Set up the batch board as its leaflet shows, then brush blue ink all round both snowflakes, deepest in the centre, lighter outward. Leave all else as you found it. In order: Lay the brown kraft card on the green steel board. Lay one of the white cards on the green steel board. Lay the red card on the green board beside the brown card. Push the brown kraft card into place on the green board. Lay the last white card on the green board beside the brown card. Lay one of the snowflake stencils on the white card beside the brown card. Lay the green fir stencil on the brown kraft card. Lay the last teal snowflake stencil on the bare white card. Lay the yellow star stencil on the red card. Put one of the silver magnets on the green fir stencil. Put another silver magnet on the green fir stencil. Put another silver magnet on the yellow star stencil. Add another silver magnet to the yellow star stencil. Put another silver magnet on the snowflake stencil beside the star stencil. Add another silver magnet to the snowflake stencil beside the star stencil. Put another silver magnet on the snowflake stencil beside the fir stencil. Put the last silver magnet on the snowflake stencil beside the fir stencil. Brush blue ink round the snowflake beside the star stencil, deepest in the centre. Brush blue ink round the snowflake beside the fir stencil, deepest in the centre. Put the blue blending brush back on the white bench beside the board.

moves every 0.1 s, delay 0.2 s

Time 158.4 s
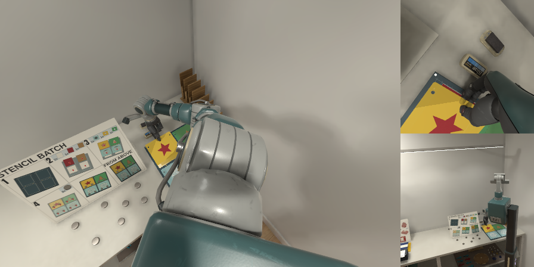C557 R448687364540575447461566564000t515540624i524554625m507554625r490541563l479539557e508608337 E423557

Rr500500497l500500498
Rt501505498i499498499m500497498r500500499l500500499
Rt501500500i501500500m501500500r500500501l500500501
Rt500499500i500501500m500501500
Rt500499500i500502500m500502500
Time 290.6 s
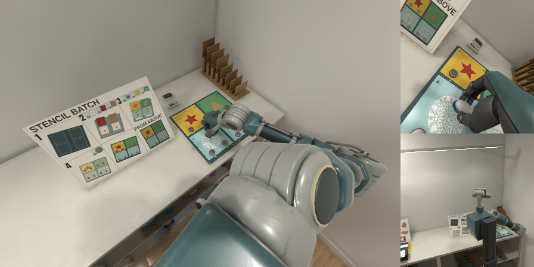C557 R516653351500600501440500580016t515528624i524559626m507559625r489543556l478542551e597597284 E451557

R499514500
R499506499i496486495
hold
Rt504520494i496485494
Rt504521494i497484494m500494498
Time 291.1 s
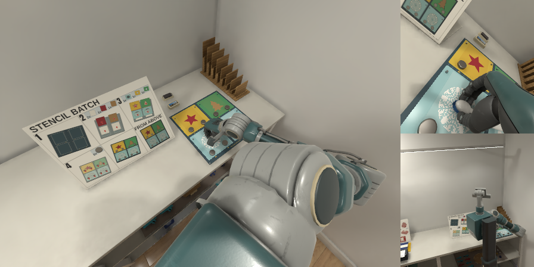C557 R517662350500600500440500580017t515528624i525558625m506560626r489543556l478542551e596599281 E451557

Rt504525492i497482493m500492497
R497501501t504526491i497482492m500492496
R495501502
R493501500t505526491
R493501497
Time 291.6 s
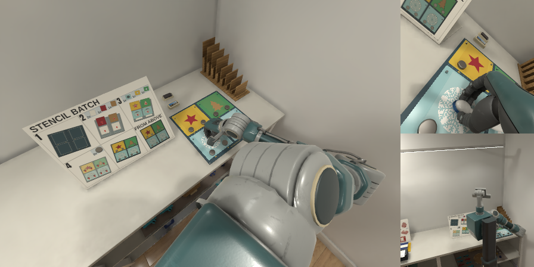C557 R516662351500600500440500580016t515528624i525558626m506559625r489543556l478542551e596600282 E451557

R495501493
R498501491
R503501491e505494495
R507501494e507492496
R509501498
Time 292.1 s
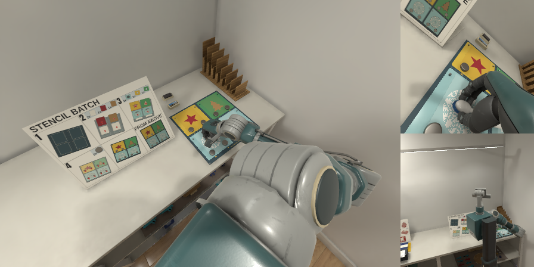C557 R515662348500600500440500580016t514528624i526558625m507560625r489543556l478542551e595601281 E451557

R509501502
R507501507
R504501510
R498501512t506526491i494482492
R492501511
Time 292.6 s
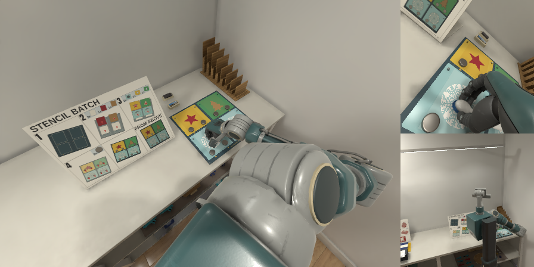C557 R519662349500600500440500580016t515528624i526558625m506559625r489543556l478542551e597598281 E451557

R487501507
R484501501
R484501492t503524493i499482493m500496499
R488501485t503526491i499481492m500495498
R496501481
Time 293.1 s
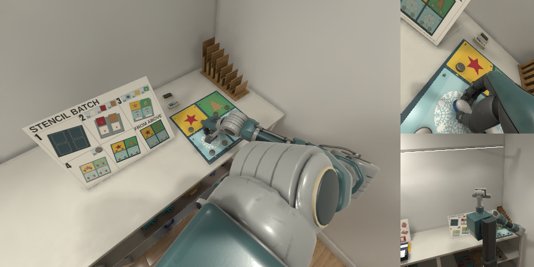C557 R514662352500600500440500580016t517527625i522559625m506558625r489543556l478542551e595600285 E451557

R505501481m499494497
R512501485m499493497
R517501491
R518501499
R517501506
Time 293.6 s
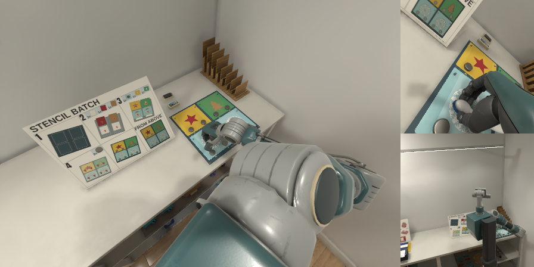C557 R514662345500600500440500580016t516528624i525559626m506559625r489543556l478542551e596601279 E451557

R513501513
R510501517
R503501520
R497501520500500500500t504523493i495483493m500496499
R490501518t504520494i496484494m500497499
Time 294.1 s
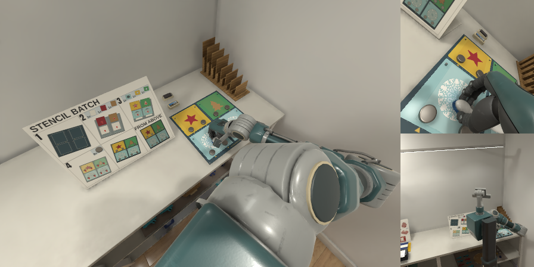C557 R522662350500600500440500580016t516528624i525558626m506559625r489543556l478542551e599595279 E451557

R485501514t504522493i496483493m500496498
R481501509t503520494i497485494m500497499
R479501504t504523493i496484494m500496499
R479501498t504525492i495483493m500495498
R480501493t505526491i495482492m499493497
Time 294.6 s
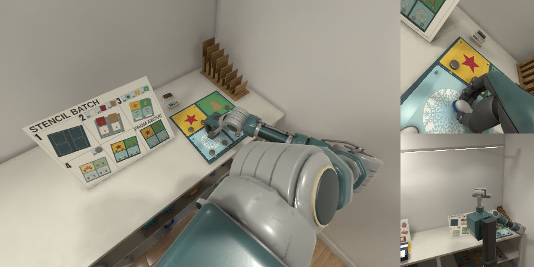C557 R516662357500600500440500580016t515527624i525558626m506559625r489543556l478542551e596597288 E451557

R482501488
R485501484m500494498
R490501481
R494501479
R499501478
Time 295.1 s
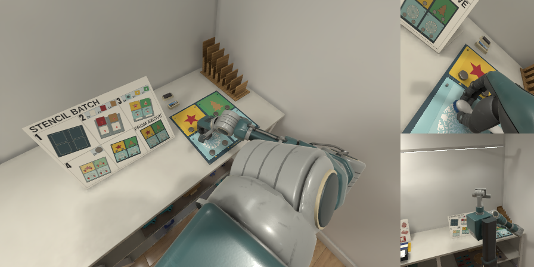C557 R508662352500600500440500580016t515528624i523559626m506559625r489543556l478542551e592603288 E451557

R503501479
R509501482
R514501486
R518501491e514484490
R520501496
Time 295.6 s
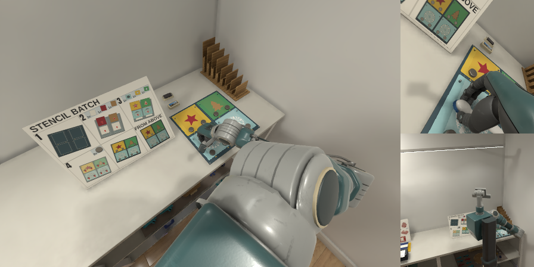C557 R510662343500600500440500580016t516528624i523559626m507559626r489543556l478542551e593603281 E451557

R521501498
R520501498t503526491m499494497
R518501502
R515501508
R511501515
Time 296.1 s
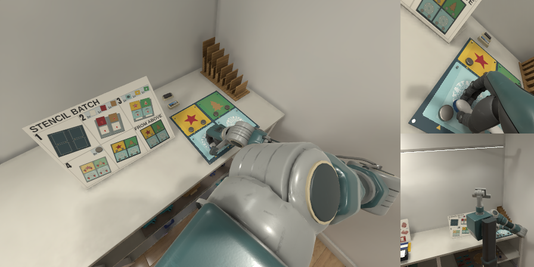C557 R519662341500600500440500580016t516528624i523559626m506559625r489543556l478542551e599596276 E451557

R505501519
R502501521t502522493i498483493m500496499
R501501521t502519494i498484494m500498499
R501501521t502522494i498483494m500497499
R498501520t503525492i497482493m500495498
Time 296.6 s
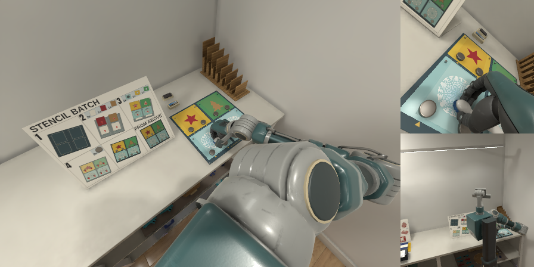C557 R524662349500600500440500580016t515528624i523559626m506559625r489543556l478542551e601592280 E451557

R493501518t503522493i497483493m500496498
R487501515t504525492i497483493m500495498
R482501511m500494498
R479500507
R478500502t505526492
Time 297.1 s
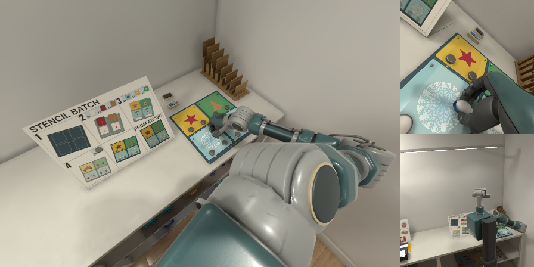C557 R521662358500600500440500580016t514528624i524558626m506559625r489543556l478542551e599591289 E451557

R479500499
R486500497t506522493i496484493m499494497
R494500498t506518495i496487495m499496498
Rt506520494i496485494m499495498
Rt506518495i496486495m500496499
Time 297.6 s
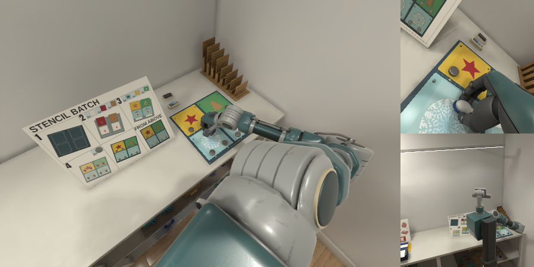C557 R513662359500600500440500580016t513528624i525558626m506560626r489543556l478542551e594597293 E451557

hold
R499495499
R499486499t505520494i497484493m500495498
R496476504t504518495i498485494m500496498
R492471513500502500500
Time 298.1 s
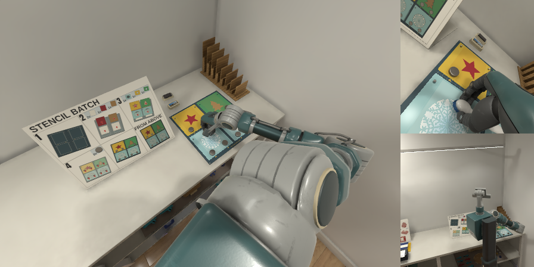C557 R513661359500600500440500580017t516528625i524560626m506560626r489543556l478542551e594596293 E451557

R484475528500504500500t503518495
R476485543500507500500
R470495553500508500500
R469498556500508500500t504519494i496485494
R470498556501508500500t504522493i496484493m499495498
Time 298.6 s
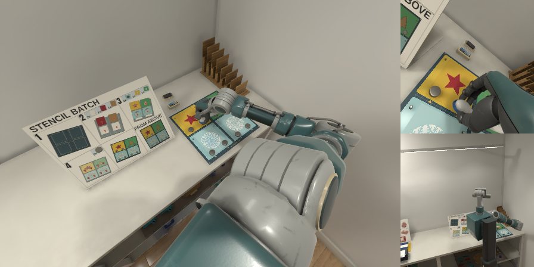C557 R506651372500600499445501584017t515528625i525559626m506560626r489543556l478542551e590594304 E451557

R470497555501509500500t504524492i496482492m499494497
R469498555501509500500t504525491m499493497
R469498555501508500500
R469498554501508500500
R468498553501509500500
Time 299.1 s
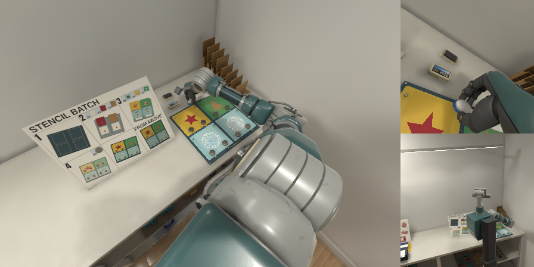C557 R491650401500600499457501591016t515528624i526558626m506559625r489543556l478542551e567600323 E451557

R461498545501509500500
R451498531501509500500
R444499513501508500500
R444502499502507500500
R457510493502505500500t506525492i494481492
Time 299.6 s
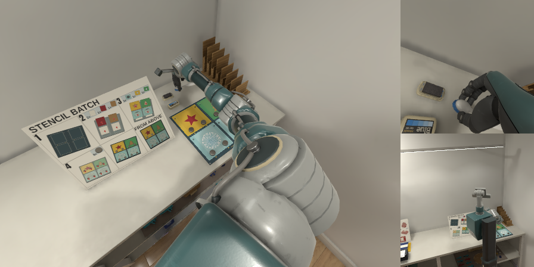C557 R471650423500600498472502596016t515528624i526558626m505559626r489543556l478542551e534600334 E451557

R477520493
R494524496t506522493i496482492m501495498
R500522498t503517495i499484494m501498499
R500514498
Rt502518495
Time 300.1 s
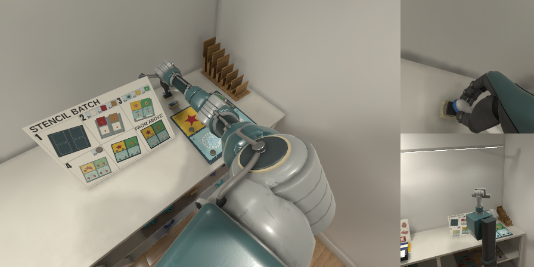C557 R457657422500600500477500597016t517528625i525559626m506559625r489543556l478542551e516600334 E451557

Rt503518495i495485494
Rt504519495m500496499
Rt504518495
R500499498t504519495i497484494
R500491498t504522493i497483493m499495498
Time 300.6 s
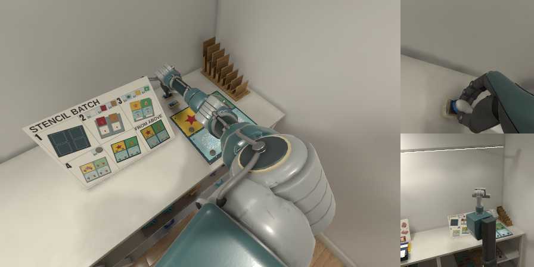C557 R457660422500600500477500597017t515528625i524559626m506559626r489543556l478542551e515600333 E451557

R502480499t504524492i496481492m499494497
R508467504t504520494i496483493m500496498
R517462509t504518495i497485494m500498499
R531467510500499500500t503518495
R544477504500497500500
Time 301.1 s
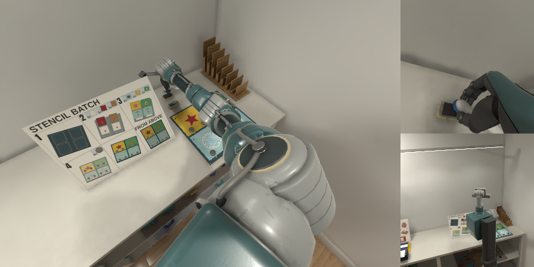C557 R459651423500600500477500597017t516528625i523559626m506559625r489543556l478542551e517600334 E451557

R546490481500495500500t503519495i497484494m500497499
R539498458500493500500t504520494i497483493m500496498e566513485
R532504443499491500500t504523493i496482493m500495498e568510479
R531505441499491500500t504525491i496481492m500493497e566503478
R531506442499491500500
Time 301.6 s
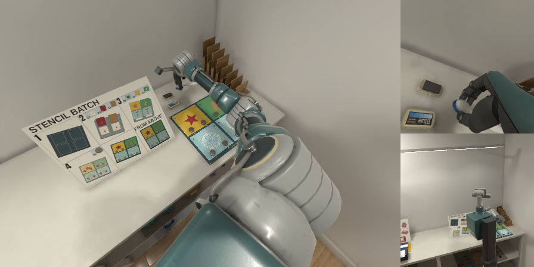C557 R478644415500600501470499595017t515528625i525559626m506559625r489543556l478542551e540602332 E451557

R531507442499492500500m500494498
R531506442499492500500t504525492
R531507442499491500500
R531506442499491500500
R531507442499491500500
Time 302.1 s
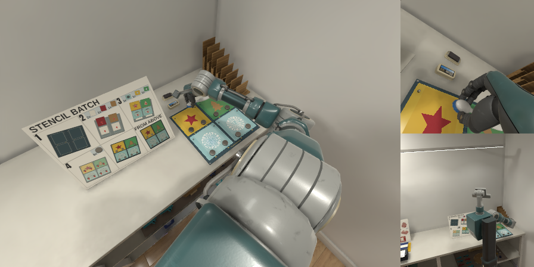C557 R494647387500600501456500590016t515528624i526558626m507560626r489543556l478542551e571600320 E451557

R531507442499492500500
R532507443499492500500t506525492m499492497
R530510447500493500500
R526514454500493499500
R516521471
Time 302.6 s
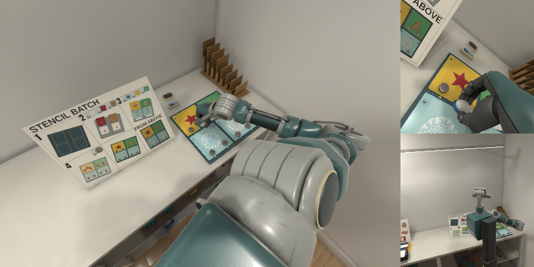C557 R509650359500600500443500582016t515528625i526558626m507560626r489543556l478542551e593593300 E451557

R506526488t504518495i495485494m500497498
R501525499499500500500
R499519500
R499510499
hold
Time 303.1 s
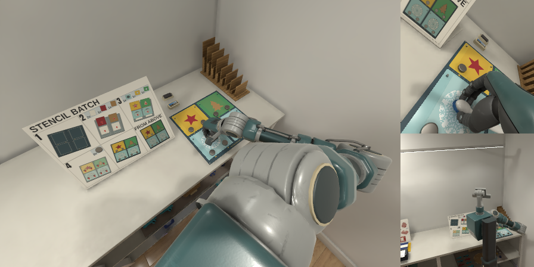C557 R515661350500600500439500580017t516528625i525559626m506559626r489543556l478542551e598594287 E451557

Rt504519494
Rt505522493i496483492m499495498
Rt505524492i496481492m499494498
Rt505525492
R501501497
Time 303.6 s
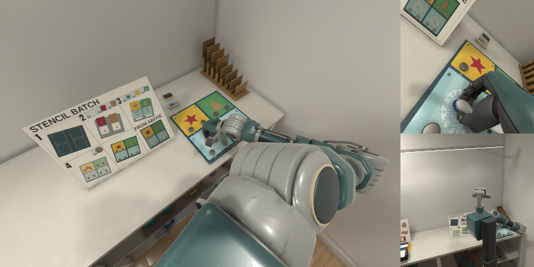C557 R515662349500600500439500580016t516528625i524559626m506559625r489543556l478542551e597595287 E451557

R503501495
R505501494
R506501497
R507501500
R506501504
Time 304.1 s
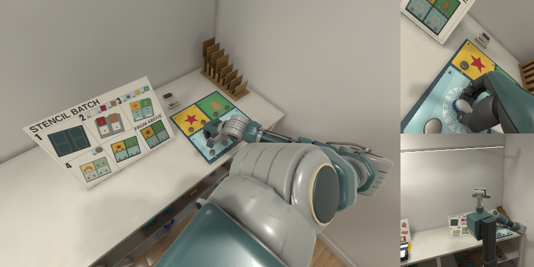C557 R516662348500600500439500580016t516528625i525559626m506559626r489543556l478542551e598594285 E451557

R503501507t504522493m500495498
R499501509t504525491i495480491m500494497
R494500508
R490500505
R488500501
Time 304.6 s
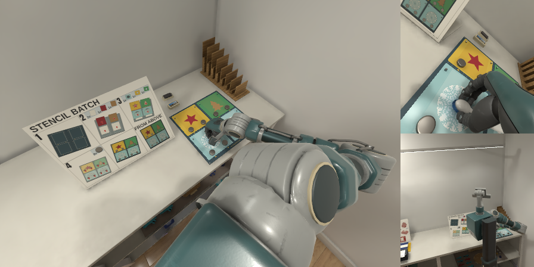C557 R518662351500600499439500580016t516528625i527558626m506559625r489543556l478542551e599593287 E451557

R489500495t506518495i492486494m500496498
R491500489i492485494m500495498
R497500486t507517495i493486494m500496498
R504500484t506519495i495484494
R511501488t505522493i496482492m500495498
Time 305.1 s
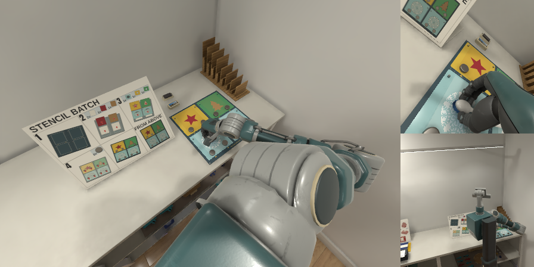C557 R514662350500600500440500580016t514528624i525558626m506560626r489543556l478542551e597596288 E451557

R515501494t504518495i497484494m500497499
R516501502t503520494i497482493
R514501510t503522494m500496499
R509501516t503524492i497481492m500495498
R502501519t503525492i498480492
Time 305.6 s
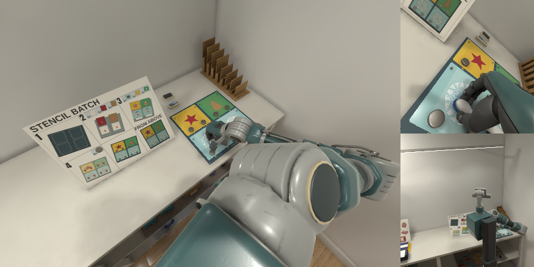C557 R519662347500600500440500580017t517528625i523560626m506559625r489543556l478542551e600593283 E451557

R494501518t503525491m500495498e495498520
R486500515t502522493i497482493m500497499
R482500509t504524492i495482492m500495498
R479500502t505522493i495483492m500496498
R480500495t505524492i496482492m499495498
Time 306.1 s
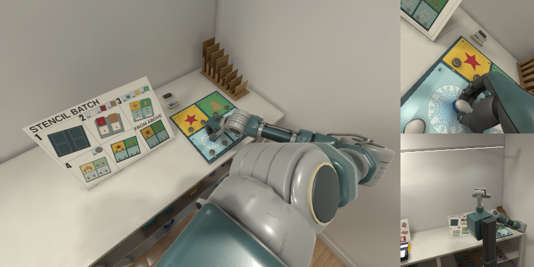C557 R518662355500600499439500580016t515528625i525558626m507559625r489543556l478542551e599591290 E451557

R482500489t505518495i496486494m499497499
R487500484
R492500481m500497499r500501500
R498500480
R503500479
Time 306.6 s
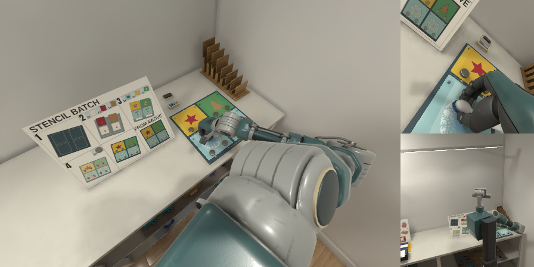C557 R510662352500600500439500580016t515527625i525558626m506559625r489543556l478542551e595597291 E451557

R509500482
R514500487
R517500491t504520495i496484494
R519501494
R519501497t505520494
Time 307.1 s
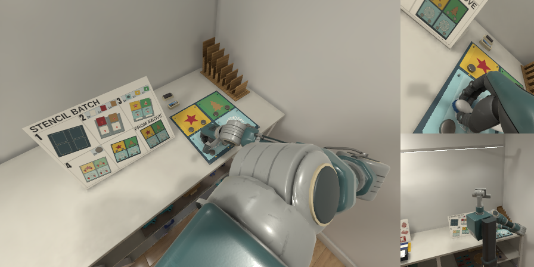C557 R514662343500600500439500580017t515527625i525558626m506559626r490543556l478542551e597597283 E451557

R519501502t505521493i495483493m500496498
R516501508t504519495i495485494m500497499
R510501515t504518495i496485494
R505501519t504519494i497484493m500497499
R502501521t504522493i498482493m500496499e499491521
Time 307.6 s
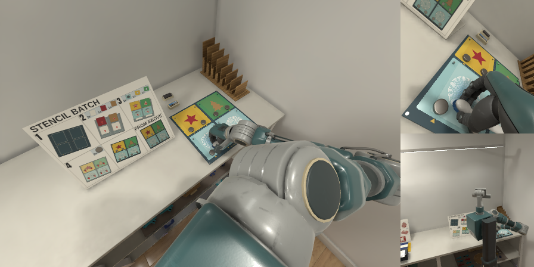C557 R523662344500600500440500580017t516528625i523559626m506559625r490543556l478542551e602590280 E451557

R501501521t503522493
R500500521t503525491i496482492m500496498
R497500519t503526491i495481492m500495497
R491501517t504523493i496483493m500496498
R485500513t504519495i497484494m500498499
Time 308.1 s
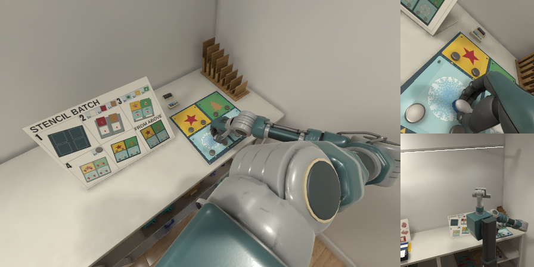C557 R524663354500600499440501580016t515528625i523559626m507559625r490543556l478542551e602586288 E451557

R481500509m499497499
R479500505t505520494
R479500501
R479500496
R480500492t504521494i497484493
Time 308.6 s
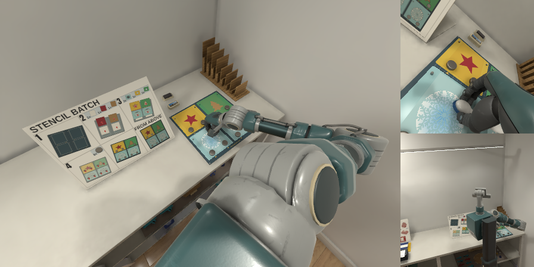C557 R516663359500600500440500580017t515527625i523558626m506559625r490543556l478542551e597589296 E451557

R482500488t504524492i497482492m500496498
R485500485t504525492m500495498
R489500482
R492500480t505525492
R497500479i496482492
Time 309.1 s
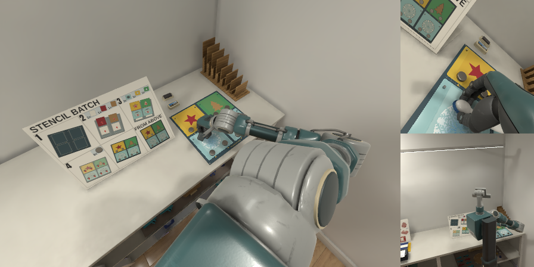C557 R508663355500600500440500580016t515527625i524558626m506559625r490543556l478542551e593595296 E451557

R501500478
R505500479
R508500481
R508500486t505526491i497481492
R504500492
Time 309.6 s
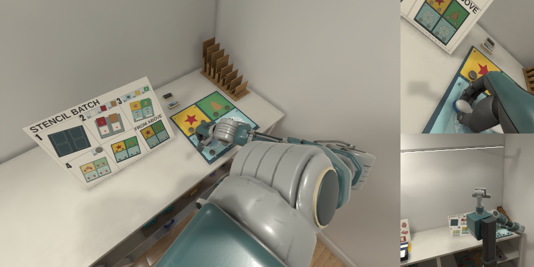C557 R508663344500600500440500580016t515527625i524558626m506559625r490543556l478542551e595598289 E451557

R501500498
Rt505519495i494486494m500497499
Rt506518495
hold
hold
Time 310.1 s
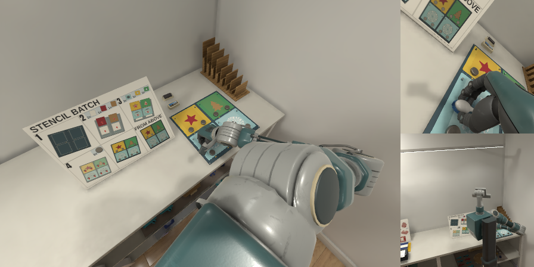C557 R510663342500600500439500580016t514528625i526558626m506559626r490543556l478542551e596597286 E451557

R499501499
R499501500
hold
Rt504521493i497483493
Rt504524492m500496498
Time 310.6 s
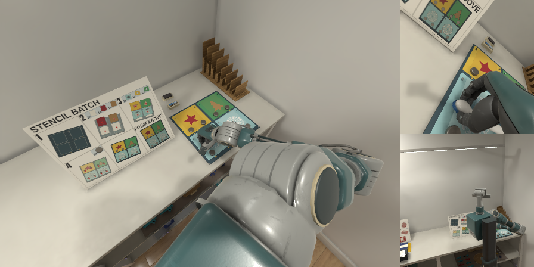C557 R509663342500600500439500580017t516527625i524558626m507559625r490543556l478542551e596597286 E451557

Rt504526491i496481492m499495498
R499499499
R499491499
R498482501t504522493i496483492m500496498e505489508
R496473510t504518495i496485494m500498499
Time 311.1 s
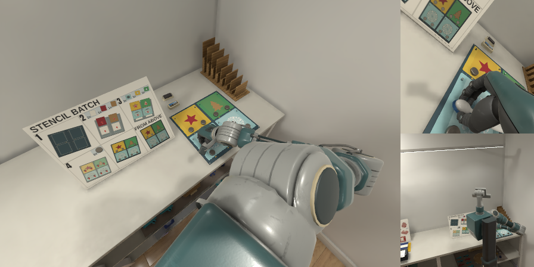C557 R509662342500600500440500580016t515528624i525558626m506559626r490543556l478542551e596597286 E451557

R494471522500501500500
R490480540500502500500
R487491554500503500500
R484497562500504500500
R482498562501504500500t504521494i497483493m500496498
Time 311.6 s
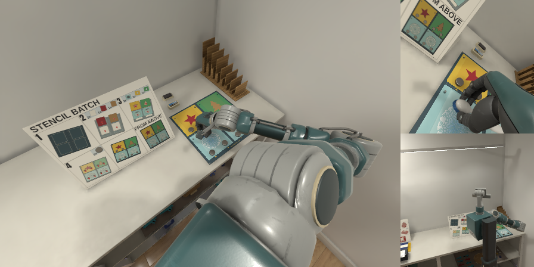C557 R507652354500600500441500581017t516528625i524559626m506559626r490543556l478542551e596592296 E451557

R480498560501505500500t504523493i497482493m500495498
R477497559501506500500t504526492i496481492m500494498
R473497557501508500500
R469498555501509500500
R466498553500509500500t504525491
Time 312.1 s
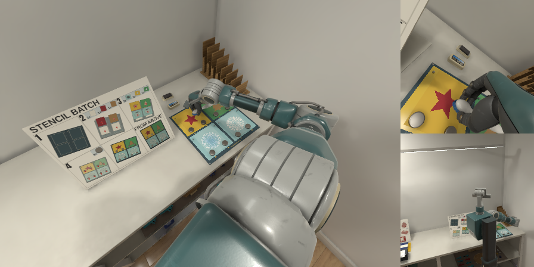C557 R497651385500600499448501585016t516528625i522559626m506559626r490543556l478542551e581592317 E451557

R464498552501509500500
R464498552501509500500
R463499550501510500500
R459498546501510500500t502525492m500496498
R453499536501510500500
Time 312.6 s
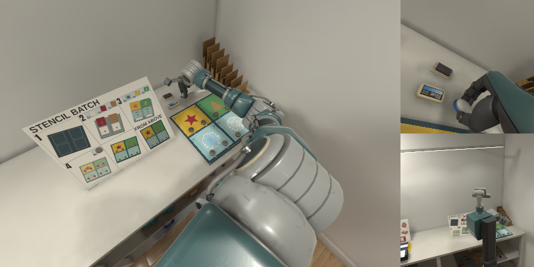C557 R481650412500600499462501593016t516528625i520559626m506558626r490543556l478542551e552601330 E451557

R450501515502509500500
R452506495502507500500
R468516488
R485523492501502500500t501518495i501484494m500499499
R498524496m500498499
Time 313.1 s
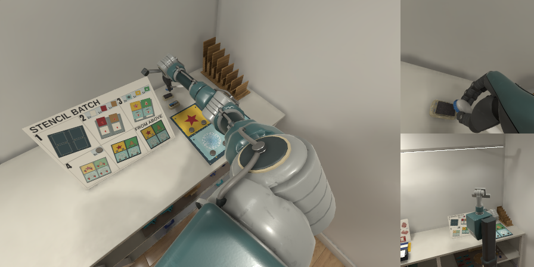C557 R459652423500600499476501597016t515528625i520559626m506558625r490543556l478542551e521598335 E451557

R500518498t501518495i500485494m500498499
R500510498
Rt504518495i497487495m500496498
Rt505519494i497486494
Rt506522493i496485494m500494498
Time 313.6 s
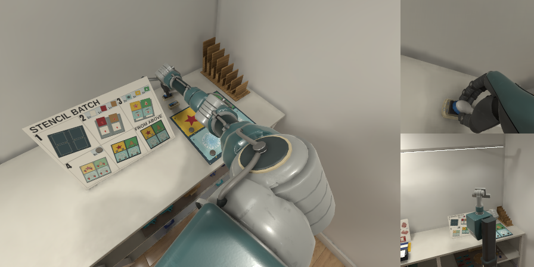C557 R457660423500600500477500597016t512527625i525558625m506560626r490543556l478542551e515599334 E451557

Rt506524492i496484493m499493497
R500495497t506526492i496483493
R500487497t507526492
R504476496500498500500t506522493i496485493m500495498
R511468490500496500500t506518495i496487495m500497499
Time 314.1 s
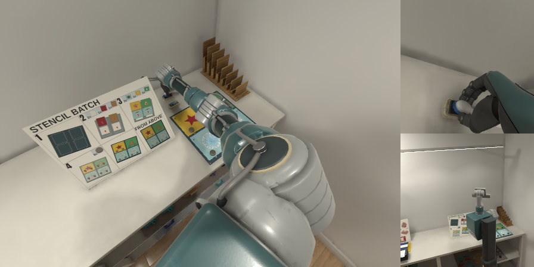C557 R457659422500600500477500597016t513528624i525558625m506559625r490543556l478542551e515599334 E451557

R524470480500492500500
R538478469500487500500t505520494i497484494m500496499e565507496
R547488461500483500500t505523493i497482493m500495498e577502492
R549492458499483500500t505525491i496481492m500493497
R545494455499484500500
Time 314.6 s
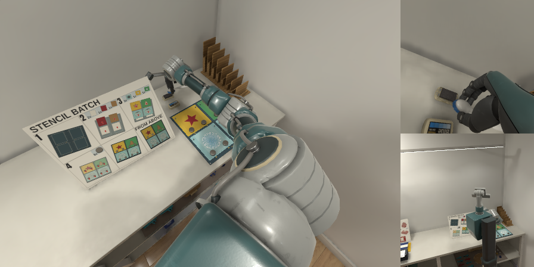C557 R468647414500600501465500594016t515528625i524559626m506559626r490543556l478542551e533602333 E451557

R542496453499487500500
R539500450499490500500
R537503449499493500500
R534505448499495500500
R532506448499497500500e543482472
